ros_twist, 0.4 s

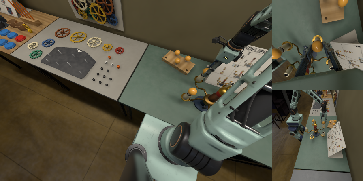R 502 -85 183, 0 0 -100, 97 -23 0, 42. Base. Camera -25 160 683, 40 18 -90, 42 -91 0

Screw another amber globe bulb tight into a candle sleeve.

twist: {linear: {x: -0.002, y: 0.000, z: -0.001}, angular: {x: -0.02, y: 0.00, z: -2.10}}
gripper: {position: 0.037}
cmd_vel: {linear: {x: 0.000, y: 0.000}, angular: {z: 0.000}}
